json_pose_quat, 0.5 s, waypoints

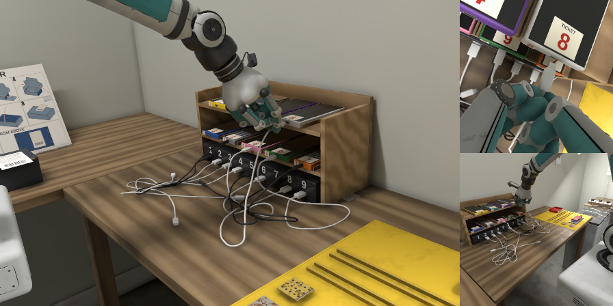R 685 -23 174, 53 -8 -85, -28 -96 -8, 5, tips 0 -6 144, -21 7 90, 7 9 147, 13 2 115, 9 -8 116. Base. Camera 165 -793 459, 45 83 -34, 86 -50 -7
{"arm": {"position": [0.685, -0.023, 0.174], "rotation": [0.002, -0.950, 0.147, -0.277], "gripper": 0.005, "thumb": [0.000, -0.006, 0.144], "index": [-0.021, 0.007, 0.090], "middle": [0.007, 0.009, 0.147], "ring": [0.013, 0.002, 0.115], "little": [0.009, -0.008, 0.116]}, "base": [0.000, 0.000, 0.000]}

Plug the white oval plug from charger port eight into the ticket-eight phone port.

{"arm": {"position": [0.688, -0.023, 0.172], "gripper": 0.000, "thumb": [0.000, -0.003, 0.142], "index": [-0.020, 0.007, 0.093], "middle": [0.005, 0.003, 0.144], "ring": [0.012, -0.002, 0.110], "little": [0.011, -0.004, 0.112]}}
